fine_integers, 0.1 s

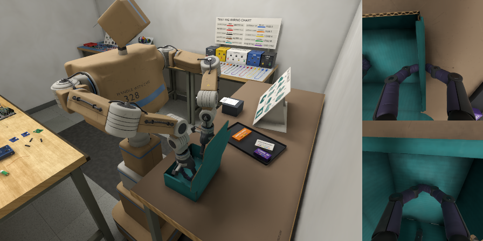R 414 -74 17, 15 10 -98, -99 -5 -15, 0, tips 0 -5 145, 0 5 144. L 406 79 40, 1 -4 -100, -4 100 -4, 9, tips 0 12 143, 0 -13 143. Base. Camera 751 -546 719, -52 66 -55, 80 59 -5
41446,-7419,1663,-21537,20408,-579,0,0,-461,14463,0,496,14430,40618,7884,3980,-703,31335,-689,864,0,1176,14264,0,-1348,14333,0,0,0

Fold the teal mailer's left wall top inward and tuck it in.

41181,-7627,896,-21622,20501,-497,0,0,2308,12674,0,-3197,11705,40587,8105,2944,-684,31314,-276,34,0,-17,13872,0,1202,13095,12,-9,-3
